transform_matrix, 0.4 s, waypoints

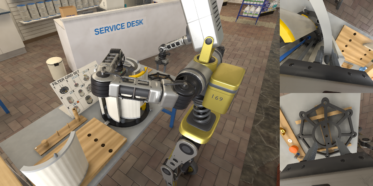R 486 -436 122, 0 0 -100, -100 -1 0, 60. L 455 144 303, 0 0 -100, -20 98 0, 19. Base. Camera -104 696 887, 46 -62 -63, -81 -59 0
right matrix: 0.005 -1.000 -0.003 0.486 -1.000 -0.005 0.001 -0.436 -0.001 0.003 -1.000 0.122; gripper: 0.060
left matrix: -0.980 -0.200 -0.001 0.455 -0.200 0.980 -0.003 0.144 0.001 -0.002 -1.000 0.303; gripper: 0.019
base: 0.000 0.000 0.000

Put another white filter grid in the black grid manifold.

right matrix: 0.005 -1.000 -0.002 0.486 -1.000 -0.005 0.001 -0.436 -0.001 0.002 -1.000 0.122
left matrix: -0.979 -0.206 -0.003 0.454 -0.206 0.979 0.001 0.144 0.002 0.002 -1.000 0.296; gripper: 0.000
base: 0.001 0.000 0.000
